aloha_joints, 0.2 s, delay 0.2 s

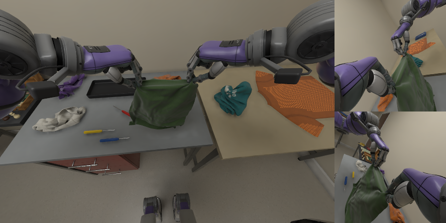R joints 100 76 -69 136 88 -42 8, 405 -111 1122, 20 28 -94, 54 77 35, 0, tips 17 47 121, 24 58 126, 6 52 123, -10 43 56. L joints 77 57 -41 138 75 -61 18, 404 61 1122, 19 -29 -94, -54 77 -34, 0, tips 13 -38 125, 20 -51 125, 6 -51 127, -11 -43 55. Torso joints 464. Base. Head -5 55. Camera 143 -6 1341, 57 -5 -82, -9 -100 0
[1.342, 1.000, -0.712, 2.402, 1.302, -1.061, 0.313, 0.00, 0.013, -0.038, 0.125, 0.020, -0.051, 0.125, 0.006, -0.051, 0.127, -0.011, -0.043, 0.055, 1.753, 1.320, -1.200, 2.379, 1.541, -0.734, 0.145, 0.00, 0.017, 0.047, 0.121, 0.024, 0.058, 0.126, 0.006, 0.052, 0.123, -0.010, 0.043, 0.056, 0.464, 0.000, 0.000, 0.000, -0.086, 0.958]

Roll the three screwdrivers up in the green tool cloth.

[1.366, 1.009, -0.713, 2.428, 1.372, -1.100, 0.271, 0.00, 0.019, -0.070, 0.110, 0.019, -0.036, 0.118, 0.005, -0.035, 0.117, -0.011, -0.043, 0.055, 1.765, 1.334, -1.185, 2.405, 1.626, -0.787, 0.073, 0.00, 0.018, 0.064, 0.112, 0.020, 0.041, 0.120, 0.005, 0.044, 0.119, -0.010, 0.043, 0.056, 0.464, 0.000, 0.000, 0.000, -0.086, 0.958]
